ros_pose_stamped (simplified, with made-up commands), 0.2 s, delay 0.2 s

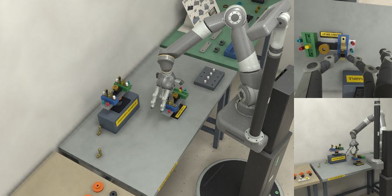R 479 183 163, -1 3 -100, -21 98 3, 25, tips 0 -25 175, 30 112 167, 0 23 178, -30 116 164. Base. Camera -455 1213 1494, 53 -49 -69, -72 -69 -6
pose: {position: {x: 0.4787, y: 0.1833, z: 0.1634}, orientation: {x: 0.104, y: -0.994, z: -0.014, w: 0.006}}
gripper: {position: 0.0245}
thumb: {thumb_x: 0.0000, thumb_y: -0.0253, thumb_z: 0.1755}
index: {index_x: 0.0303, index_y: 0.1119, index_z: 0.1668}
middle: {middle_x: 0.0000, middle_y: 0.0225, middle_z: 0.1783}
ring: {ring_x: -0.0303, ring_y: 0.1157, ring_z: 0.1643}
base: {forward: 0.0000, left: 0.0000, turn_left: 0.000}

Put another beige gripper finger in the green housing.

pose: {position: {x: 0.4928, y: 0.1822, z: 0.1982}, orientation: {x: 0.104, y: -0.994, z: -0.014, w: 0.006}}
gripper: {position: 0.0251}
thumb: {thumb_x: 0.0000, thumb_y: -0.0253, thumb_z: 0.1754}
index: {index_x: 0.0303, index_y: 0.1233, index_z: 0.1579}
middle: {middle_x: 0.0000, middle_y: 0.0231, middle_z: 0.1782}
ring: {ring_x: -0.0303, ring_y: 0.1244, ring_z: 0.1574}
